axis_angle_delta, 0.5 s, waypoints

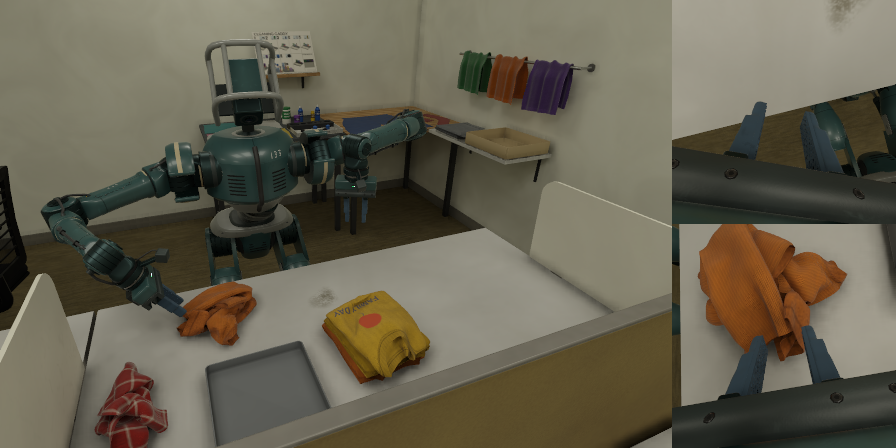R 442 -267 88, -7 57 -82, 99 11 0, 37. L 339 235 189, -1 1 -100, -47 -88 0, 36. Base. Camera 1300 -179 706, -83 31 -46, 35 94 0

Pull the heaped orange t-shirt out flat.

right position: -0.1 0.3 -0.6; rotation: -0.85 0.03 -0.52 0.2; gripper: 3.0
left position: 0.0 0.0 0.1; rotation: -0.27 0.69 0.67 0.3
base: 0.0 0.1 0.0
